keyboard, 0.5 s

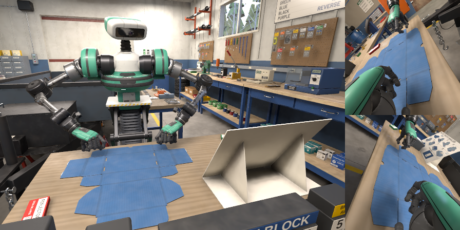R -368 426 813, 15 99 -1, 99 -15 -8, 29, tips 16 16 107, 16 77 107, 6 44 74, -10 40 66, -22 39 59. L -34 428 890, -13 99 -8, 84 15 51, 29, tips 16 -17 107, 16 -77 107, 6 -44 74, -10 -40 66, -21 -39 60. Base. Camera 1252, 0 29 96, 100 0 0

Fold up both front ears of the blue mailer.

R> a6 f28 s2 x1 L> a8 f25 s3 j1 x1
